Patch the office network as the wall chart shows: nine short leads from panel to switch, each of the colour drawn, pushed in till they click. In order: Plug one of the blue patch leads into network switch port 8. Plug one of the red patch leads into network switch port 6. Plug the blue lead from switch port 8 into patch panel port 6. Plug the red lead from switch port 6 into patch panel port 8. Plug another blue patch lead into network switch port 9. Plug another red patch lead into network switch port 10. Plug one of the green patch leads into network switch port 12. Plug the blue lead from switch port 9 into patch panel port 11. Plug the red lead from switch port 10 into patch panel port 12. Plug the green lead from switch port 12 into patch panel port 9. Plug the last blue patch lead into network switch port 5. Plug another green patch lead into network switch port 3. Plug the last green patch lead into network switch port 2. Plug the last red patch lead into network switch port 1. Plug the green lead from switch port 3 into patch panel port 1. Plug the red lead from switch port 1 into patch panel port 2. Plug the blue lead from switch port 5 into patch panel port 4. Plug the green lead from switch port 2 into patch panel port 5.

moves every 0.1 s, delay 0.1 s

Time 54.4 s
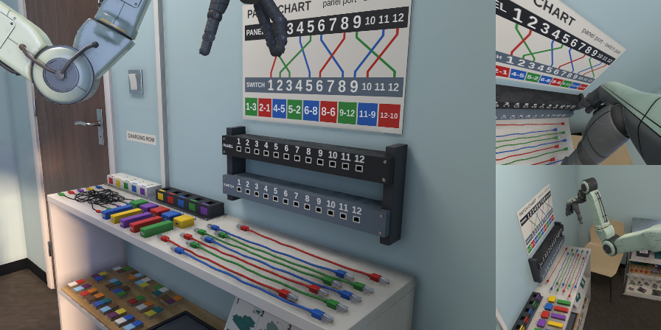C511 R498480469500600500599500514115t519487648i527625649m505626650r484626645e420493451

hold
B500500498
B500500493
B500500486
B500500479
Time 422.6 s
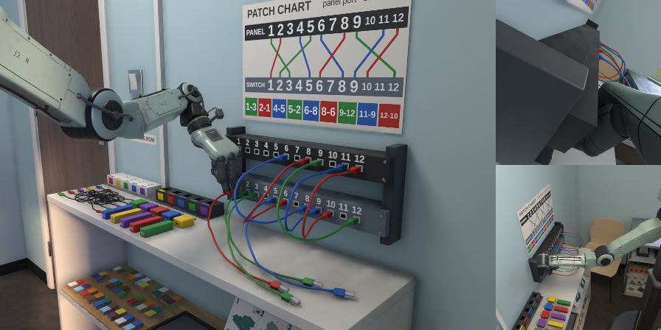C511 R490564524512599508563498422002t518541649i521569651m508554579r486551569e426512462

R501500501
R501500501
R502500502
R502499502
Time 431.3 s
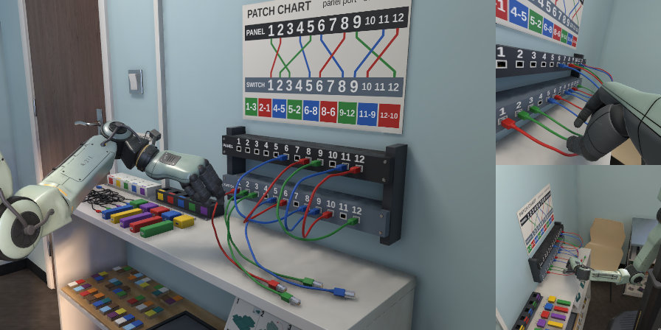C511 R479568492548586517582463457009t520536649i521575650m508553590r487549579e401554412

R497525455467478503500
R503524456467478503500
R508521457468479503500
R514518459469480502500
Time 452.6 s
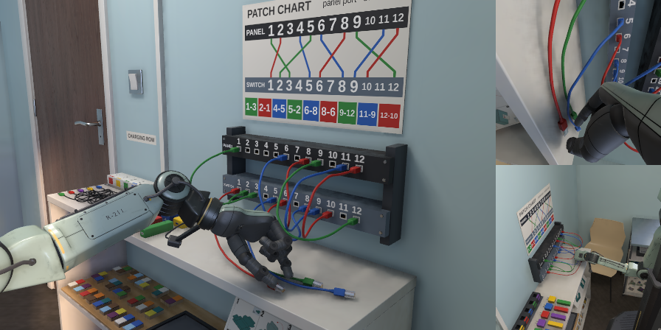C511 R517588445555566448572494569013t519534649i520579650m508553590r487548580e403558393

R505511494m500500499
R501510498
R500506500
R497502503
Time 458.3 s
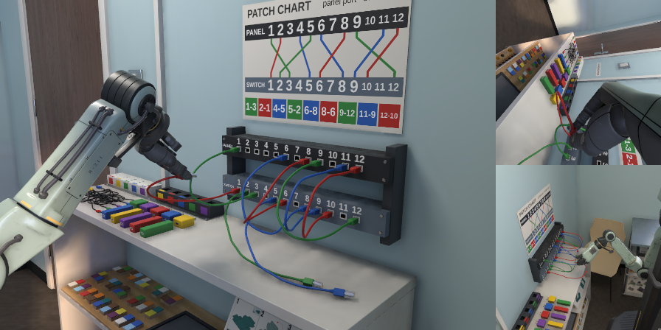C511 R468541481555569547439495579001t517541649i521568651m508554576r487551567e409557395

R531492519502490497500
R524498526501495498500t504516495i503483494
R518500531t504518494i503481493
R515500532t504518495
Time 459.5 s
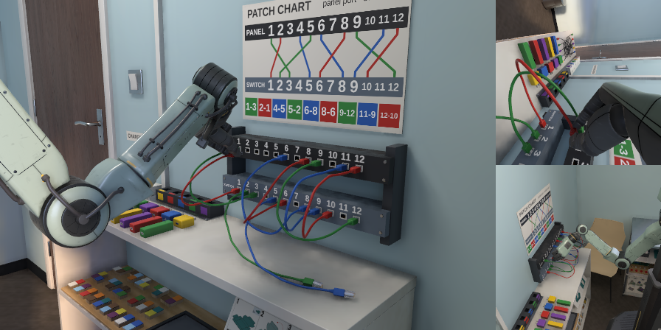C511 R491539515551566555429496570001t517541649i522568651m508554576r487551567e432544417

Rt504515496i502486496
Rt504511497i502490497
R500500500m500500501r500500501
hold
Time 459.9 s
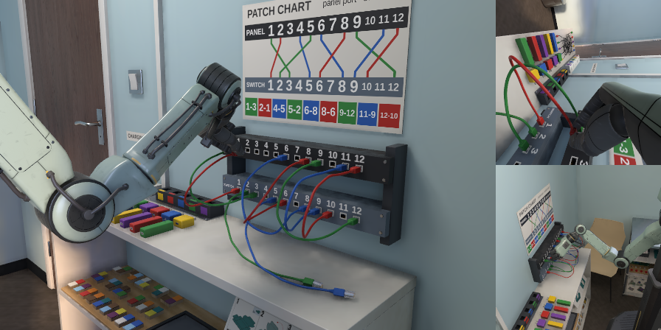C511 R492538516551566555429496571001t517541649i522568652m508554576r487551567e432544418

Rm500500502
hold
hold
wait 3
R501499501500501502500
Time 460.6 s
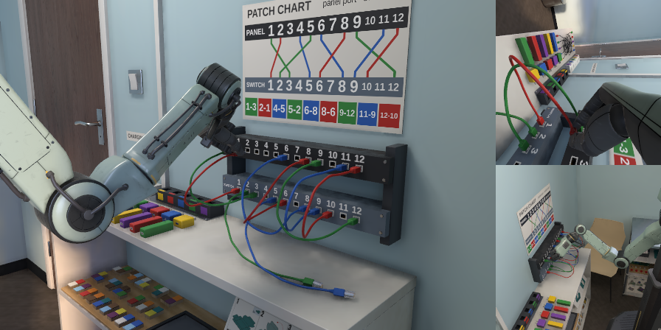C511 R492539516551566555429496571001t517541649i522569652m508554578r487551568e432544418

R502498503501502503500
R503498503502503503500
R503498503501503503500
hold
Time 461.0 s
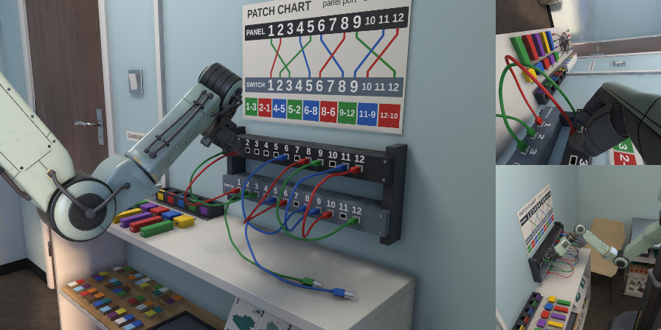C511 R493538517550567555432492573001t517541649i522569652m508554578r487551568e433544418

hold
hold
hold
hold
hold
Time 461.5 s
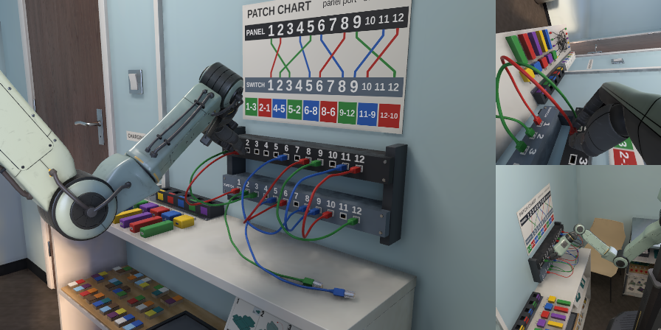C511 R493538517550567554433491573001t517541649i522569652m508554578r487551568e433543418

hold
R501501501
R502501502
R502500502
R502499502
R502499502
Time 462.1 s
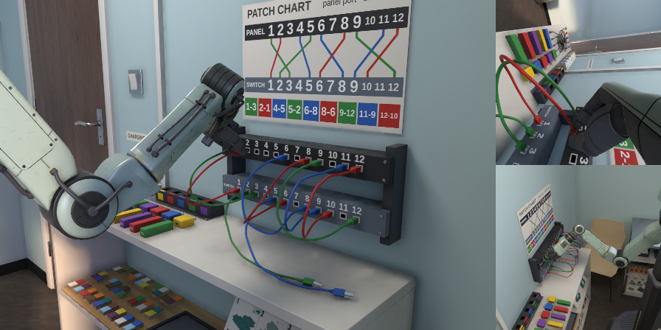C511 R494538518550568554432491573001t517541649i522569652m508554578r487551568e434543419

R502499502
R502500502
R502500502
R501500502
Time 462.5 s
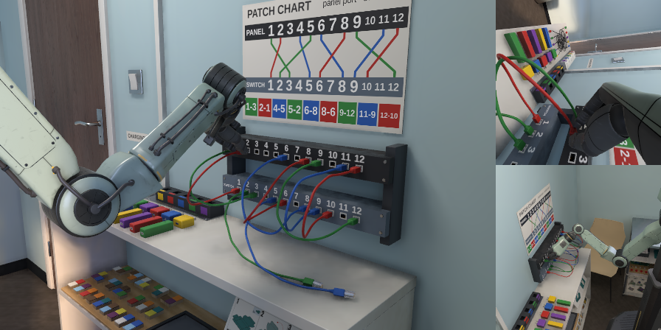C511 R495538519550568554432491573001t517541649i522569652m508554578r487551568e434542420

hold
R501500501t504511497r500500501
Rt504513497i501487496m500500499
Rt504514496i501486495r500500499
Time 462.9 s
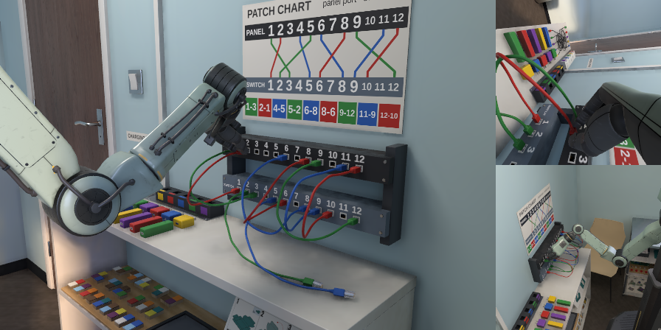C511 R495538519550568554432491573001t518541649i522568652m508554578r487551569e434542420

Rt504518495i502483494r500500499
R501500502t505525492i504476491
R502500502t505527490i505474489
R503500503m500500499
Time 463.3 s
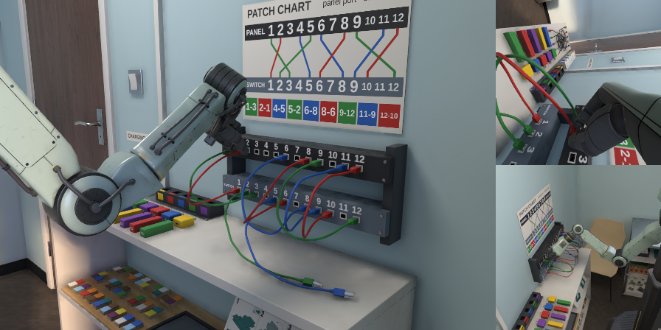C511 R495538520550568554432491573001t518541649i521568651m508554577r487551568e435542420

R503500503
R503500503i505474489
R503501503
hold
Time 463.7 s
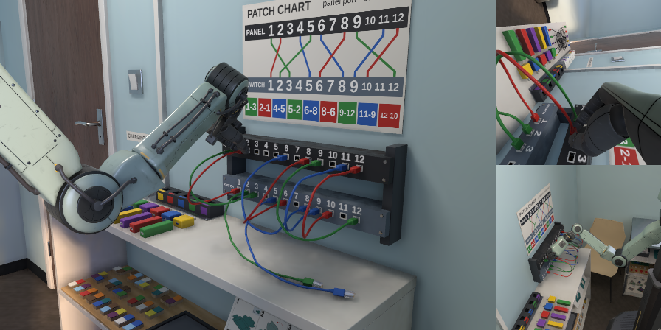C511 R496538520550568554432491573000t518541649i522568651m508554576r487551568e435541421

hold
R501500501t503520494i503480493
R500500499500499499500t501507498i501493498
R499502497500491498500t500499500i500501500
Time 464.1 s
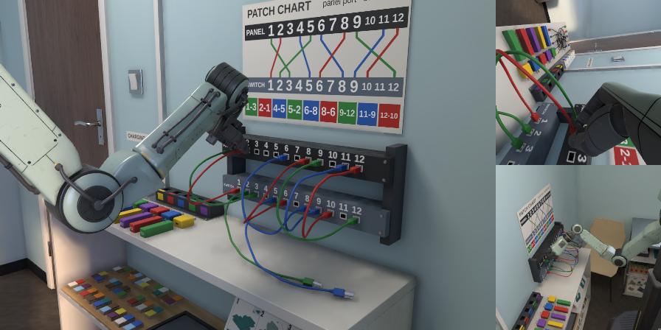C511 R496538520550567554432492573001t518541649i521568651m508554576r487551568e435542420

R497503494499483496500
R496503492498479495500t501500500
R497502492498480495500t501500500i500501500
R498501495499488497500t501498499i500502499
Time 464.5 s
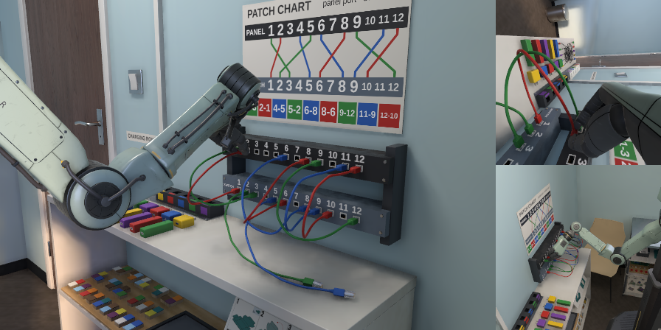C511 R495539518540565564416498554004t518538650i521570651m508554576r487551568e441538421

Rt501495499i499507499m500499503r500499503
Rm500498505r500498507
Rt501498500m500499509r500497508
Rt501504500i500497500m500500511r500498509
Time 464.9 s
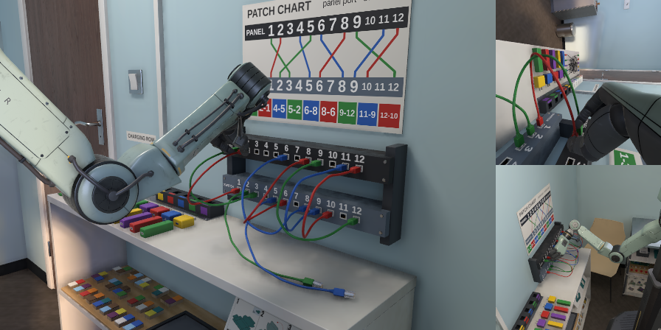C511 R494539518537565567413499549010t519534649i521575650m508552580r487550573e441538421

Rt501506500i501495500
Rt501506500i501495500
Rt500505500i501494500
Rt500499500i500495500
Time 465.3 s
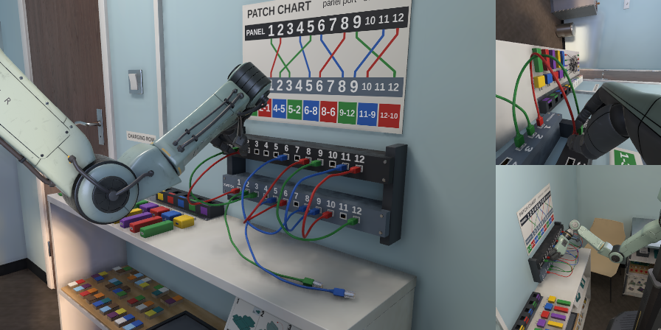C511 R494539518537565567413499549003t520540649i522571650m508553589r487548580e441538421

Rt500499500i501495500
Rt500508498i501492498
Rt502523493i504480492m500500497r500501497
Rt503532488i505472486m500499496r500500496
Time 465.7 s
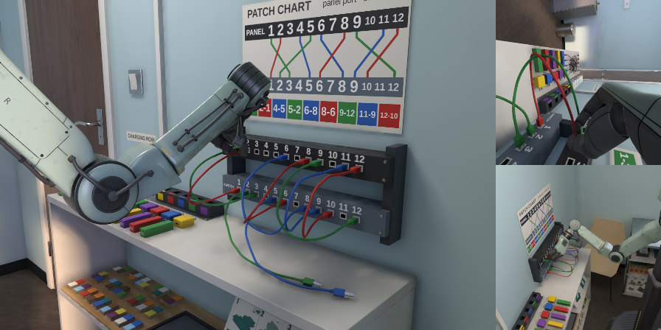C511 R494539518537565566413499549000t520540649i522566650m508553590r487548580e441538421

Rt503531488i505472486
Rt503534486i504469484m500500496r500500497
R500500502t504537483i506467482m500500496r500500497
R502500504t504540481i507464480m500500496r500500497
